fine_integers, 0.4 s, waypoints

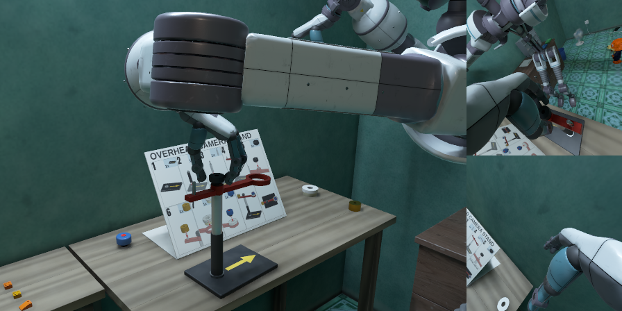R 593 -382 467, 0 0 -100, 100 0 0, 119, tips 21 -14 152, 34 130 154, 9 130 155. L 545 251 278, -1 2 -100, 87 49 1, 41, tips 21 -27 153, 34 -90 155, 9 -88 154. Camera 33 1042 627, 48 -82 -31, -86 -51 1
59272,-38161,46719,-22199,-22198,-35,11900,2131,-1364,15189,3379,12971,15361,889,13021,15453,54472,25054,27815,-15828,-26958,-235,4104,2108,-2744,15320,3433,-8959,15523,915,-8817,15426

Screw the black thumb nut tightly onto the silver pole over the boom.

59186,-38215,46842,-22218,-22216,-3,11900,2125,-1353,15192,3296,12954,15362,834,13023,15453,54421,25068,27989,-1708,-31292,-74,4468,2154,-2634,15317,3404,-8971,15494,915,-9117,15426
